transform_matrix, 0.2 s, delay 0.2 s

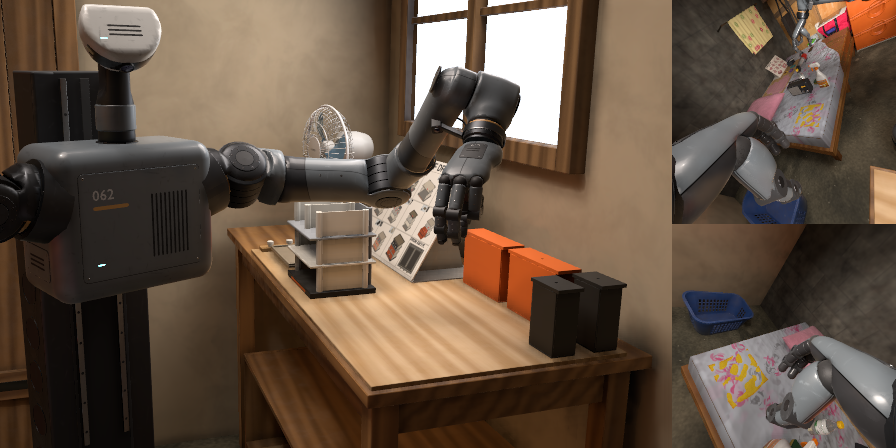R 482 -400 959, 0 0 -100, 100 0 0, 50, tips 17 14 124, 27 80 125, 6 80 125, -13 40 67. L 551 280 1027, 2 -6 -100, -37 93 -6, 50, tips 16 -13 124, 27 -80 125, 6 -80 124, -13 -40 67. Base. Camera 1198 -566 1262, -71 67 -21, 68 73 1
right matrix: -0.001 1.000 -0.004 0.482 1.000 0.001 0.000 -0.400 0.000 -0.004 -1.000 0.959; gripper: 0.050; thumb: 0.017 0.014 0.124; index: 0.027 0.080 0.125; middle: 0.006 0.080 0.125; ring: -0.013 0.040 0.067
left matrix: -0.930 -0.366 0.017 0.551 -0.366 0.929 -0.056 0.280 0.005 -0.059 -0.998 1.027; gripper: 0.050; thumb: 0.016 -0.013 0.124; index: 0.027 -0.080 0.125; middle: 0.006 -0.080 0.124; ring: -0.013 -0.040 0.067
base: 0.000 0.000 0.000

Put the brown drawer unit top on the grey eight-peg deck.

right matrix: -0.001 1.000 -0.002 0.480 1.000 0.001 -0.001 -0.400 -0.001 -0.002 -1.000 0.960; middle: 0.006 0.080 0.124
left matrix: -0.931 -0.365 0.025 0.548 -0.366 0.929 -0.060 0.281 -0.001 -0.065 -0.998 1.028; gripper: 0.051; thumb: 0.017 -0.013 0.123; index: 0.027 -0.081 0.125
base: -0.049 0.000 0.003
